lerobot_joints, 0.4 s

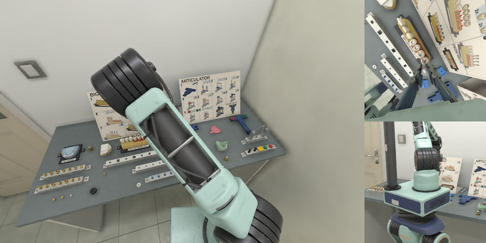R joints -52 49 -30 84 27 55 108, 510 311 139, 0 -1 -100, 100 -4 0, 17. Torso joints 407. Base. Camera -1 133 742, 67 -2 -74, -3 -100 0
{"j1.pos": -52.3, "j2.pos": 48.8, "j3.pos": -29.8, "j4.pos": 83.8, "j5.pos": 26.7, "j6.pos": 54.9, "j7.pos": 107.8, "grip.pos": 12, "t1.pos": 407.1, "forward.pos": 0.0, "left.pos": 0.0, "turn_left.pos": 0.0}

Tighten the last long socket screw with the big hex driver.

{"j1.pos": -44.7, "j2.pos": 46.5, "j3.pos": -17.9, "j4.pos": 83.6, "j5.pos": 16.3, "j6.pos": 52.7, "j7.pos": 64.8, "grip.pos": 0, "t1.pos": 407.1, "forward.pos": 0.0, "left.pos": 0.1, "turn_left.pos": 0.0}
